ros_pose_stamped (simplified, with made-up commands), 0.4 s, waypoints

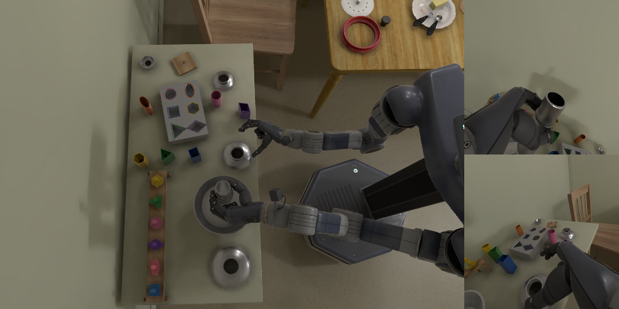R 485 -329 127, 78 8 -63, 10 -99 0, 87, tips 15 -5 125, 24 98 126, 6 97 126, -10 40 66, -21 39 60. L 639 -141 416, 26 -82 -50, -95 -31 1, 38, tips 15 -17 124, 23 -69 125, 5 -71 125, -10 -43 56, -22 -42 51. Base. Camera 675 33 1499, -8 -24 -97, -95 31 1
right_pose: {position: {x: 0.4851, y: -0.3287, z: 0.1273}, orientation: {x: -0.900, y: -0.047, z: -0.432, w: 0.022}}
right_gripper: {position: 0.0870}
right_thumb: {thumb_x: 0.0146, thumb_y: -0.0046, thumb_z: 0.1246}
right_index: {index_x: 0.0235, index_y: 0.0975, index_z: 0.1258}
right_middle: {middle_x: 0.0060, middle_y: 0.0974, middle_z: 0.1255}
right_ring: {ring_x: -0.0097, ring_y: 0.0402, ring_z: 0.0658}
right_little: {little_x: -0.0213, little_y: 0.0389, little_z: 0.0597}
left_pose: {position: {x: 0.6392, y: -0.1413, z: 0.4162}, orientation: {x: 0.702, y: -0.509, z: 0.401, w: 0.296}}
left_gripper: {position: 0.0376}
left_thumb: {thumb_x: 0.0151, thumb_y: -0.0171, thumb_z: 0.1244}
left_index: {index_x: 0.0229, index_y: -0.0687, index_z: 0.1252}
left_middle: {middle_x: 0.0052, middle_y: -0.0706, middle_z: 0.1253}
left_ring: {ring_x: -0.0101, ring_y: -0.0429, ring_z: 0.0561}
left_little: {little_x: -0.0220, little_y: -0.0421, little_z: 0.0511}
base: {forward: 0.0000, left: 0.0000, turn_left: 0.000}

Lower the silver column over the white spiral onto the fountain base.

right_pose: {position: {x: 0.4847, y: -0.3286, z: 0.1276}, orientation: {x: -0.900, y: -0.047, z: -0.432, w: 0.021}}
right_gripper: {position: 0.0869}
right_thumb: {thumb_x: 0.0147, thumb_y: -0.0045, thumb_z: 0.1246}
right_index: {index_x: 0.0235, index_y: 0.0971, index_z: 0.1257}
right_middle: {middle_x: 0.0059, middle_y: 0.0976, middle_z: 0.1255}
right_ring: {ring_x: -0.0098, ring_y: 0.0402, ring_z: 0.0657}
right_little: {little_x: -0.0207, little_y: 0.0393, little_z: 0.0599}
left_pose: {position: {x: 0.6392, y: -0.1405, z: 0.4176}, orientation: {x: 0.702, y: -0.509, z: 0.401, w: 0.296}}
left_gripper: {position: 0.0227}
left_thumb: {thumb_x: 0.0193, thumb_y: -0.0492, thumb_z: 0.1153}
left_index: {index_x: 0.0217, index_y: -0.0537, index_z: 0.1203}
left_middle: {middle_x: 0.0052, middle_y: -0.0535, middle_z: 0.1189}
left_ring: {ring_x: -0.0103, ring_y: -0.0423, ring_z: 0.0563}
left_little: {little_x: -0.0216, little_y: -0.0421, little_z: 0.0512}
